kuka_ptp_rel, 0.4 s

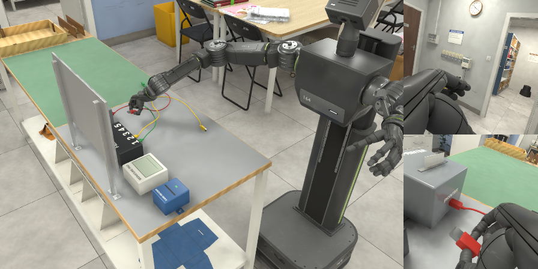R joints 73 66 -87 66 45 -59 113, 586 -602 62, 40 1 -92, 5 -100 1, 5, tips 16 26 90, 15 49 92, 5 38 53, -8 36 47, -19 35 43. L joints -13 87 40 138 39 -67 121, 488 338 398, 81 -35 -46, -52 -79 -32, 81, tips 13 10 103, 18 -89 104, 3 -89 105, -11 -90 102, -24 -88 86. Torso joints 674. Base. Camera 1152 597 912, -50 -63 -60, -79 62 1

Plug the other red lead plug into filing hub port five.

R: PTP_REL {A1 0.15, A2 -0.46, A3 -0.51, A4 2.64, A5 -1.09, A6 -3.99, A7 0.87}
R: GRIP(0.0)
L: PTP_REL {A1 0.01, A2 -0.08, A3 0.02, A4 0.00, A5 0.01, A6 0.00, A7 -0.08}
